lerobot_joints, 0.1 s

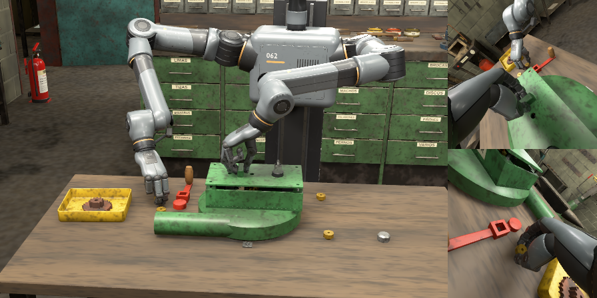R joints 76 93 -104 114 91 -18 -2, 544 -333 18, 0 0 -100, 82 57 0, 17, tips 17 31 123, 25 66 124, 6 64 124, -14 43 57. L joints 92 36 -82 83 114 -54 -28, 582 -89 149, -1 7 -100, -4 100 7, 9, tips 18 -34 123, 25 -60 124, 6 -58 123, -14 -43 56. Torso joints 580. Base. Camera 1935 141 763, -91 -18 -38, -20 98 0
{"right_j1.pos": 75.5, "right_j2.pos": 92.5, "right_j3.pos": -104.2, "right_j4.pos": 113.5, "right_j5.pos": 91.2, "right_j6.pos": -18.2, "right_j7.pos": -1.8, "right_grip.pos": 18, "right_thumb_x.pos": 17.3, "right_thumb_y.pos": 31.1, "right_thumb_z.pos": 123.0, "right_index_x.pos": 25.2, "right_index_y.pos": 65.5, "right_index_z.pos": 124.2, "right_middle_x.pos": 5.6, "right_middle_y.pos": 63.7, "right_middle_z.pos": 124.0, "right_ring_x.pos": -13.6, "right_ring_y.pos": 43.1, "right_ring_z.pos": 56.8, "left_j1.pos": 92.5, "left_j2.pos": 35.7, "left_j3.pos": -81.6, "left_j4.pos": 83.3, "left_j5.pos": 113.7, "left_j6.pos": -53.7, "left_j7.pos": -27.9, "left_grip.pos": 9, "left_thumb_x.pos": 17.9, "left_thumb_y.pos": -33.8, "left_thumb_z.pos": 123.5, "left_index_x.pos": 24.7, "left_index_y.pos": -59.5, "left_index_z.pos": 123.6, "left_middle_x.pos": 5.6, "left_middle_y.pos": -58.2, "left_middle_z.pos": 123.3, "left_ring_x.pos": -13.6, "left_ring_y.pos": -42.9, "left_ring_z.pos": 56.3, "t1.pos": 580.2, "forward.pos": 0.0, "left.pos": 0.0, "turn_left.pos": 0.0}

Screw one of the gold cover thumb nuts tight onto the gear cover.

{"right_j1.pos": 75.5, "right_j2.pos": 92.6, "right_j3.pos": -104.2, "right_j4.pos": 113.7, "right_j5.pos": 91.0, "right_j6.pos": -18.2, "right_j7.pos": -1.6, "right_grip.pos": 2, "right_thumb_x.pos": 19.3, "right_thumb_y.pos": 53.2, "right_thumb_z.pos": 115.0, "right_index_x.pos": 24.2, "right_index_y.pos": 50.9, "right_index_z.pos": 119.3, "right_middle_x.pos": 5.6, "right_middle_y.pos": 52.6, "right_middle_z.pos": 119.5, "right_ring_x.pos": -13.5, "right_ring_y.pos": 43.2, "right_ring_z.pos": 56.8, "left_j1.pos": 92.1, "left_j2.pos": 35.5, "left_j3.pos": -81.8, "left_j4.pos": 83.3, "left_j5.pos": 113.5, "left_j6.pos": -53.7, "left_j7.pos": -28.2, "left_grip.pos": 0, "left_thumb_x.pos": 22.9, "left_thumb_y.pos": -84.8, "left_thumb_z.pos": 89.5, "left_index_x.pos": 22.7, "left_index_y.pos": -30.5, "left_index_z.pos": 108.1, "left_middle_x.pos": 5.6, "left_middle_y.pos": -33.3, "left_middle_z.pos": 107.8, "left_ring_x.pos": -13.5, "left_ring_y.pos": -42.9, "left_ring_z.pos": 56.2, "t1.pos": 580.3, "forward.pos": 0.0, "left.pos": 0.0, "turn_left.pos": 0.0}
